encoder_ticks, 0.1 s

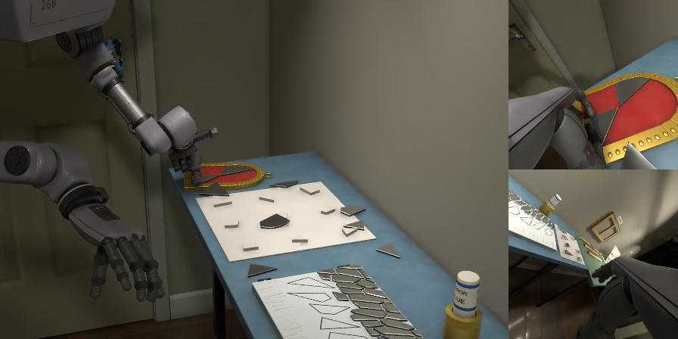R joints -34 8 132 159 47 -168, 331 -243 971, 25 -33 -91, 96 -1 27, 96, tips 15 -12 123, 26 105 124, 5 106 125, -16 106 122, -40 102 103. L joints -50 17 97 -21 -68 156, 21 484 812, 18 11 -98, 62 -79 3, 28, tips 15 -17 109, 23 -76 111, 5 -45 62, -12 -43 56, -28 -41 51. Torso joints 702. Base. Camera 906 -954 1539, -41 83 -38, 90 45 -1
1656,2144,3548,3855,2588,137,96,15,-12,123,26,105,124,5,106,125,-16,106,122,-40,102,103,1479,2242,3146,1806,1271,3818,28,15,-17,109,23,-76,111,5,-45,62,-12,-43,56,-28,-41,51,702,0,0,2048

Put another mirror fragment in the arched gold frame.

1656,2144,3548,3855,2589,137,96,15,-12,123,26,105,124,5,106,125,-16,106,122,-40,102,103,1479,2244,3151,1812,1264,3812,29,15,-17,109,23,-77,111,5,-45,62,-12,-43,56,-28,-40,51,702,0,0,2048
